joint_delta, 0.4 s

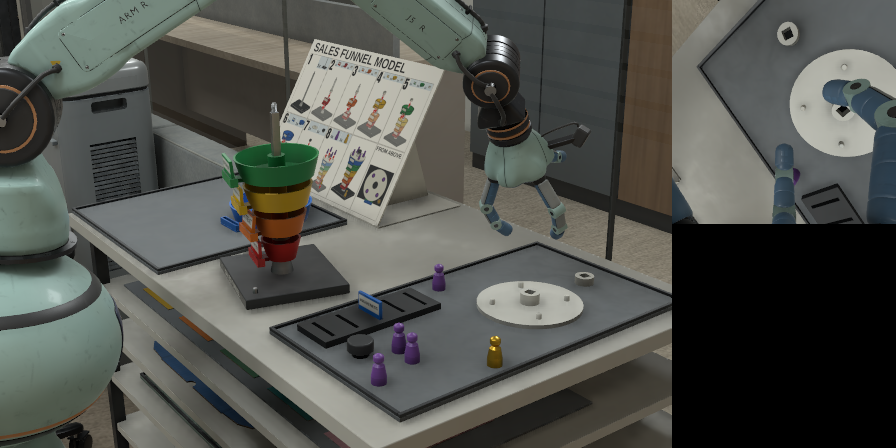R joints 24 44 78 30 32 111, 634 -228 902, 41 5 -91, -83 -38 -40, 120, tips 0 -117 122, 37 21 147, -38 22 147. Torso joints 275. Base. Camera -327 -1188 1389, 51 79 -34, 83 -55 -3

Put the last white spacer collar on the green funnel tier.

R501616340516507663499t500500500i500500500m500500500 B500500500
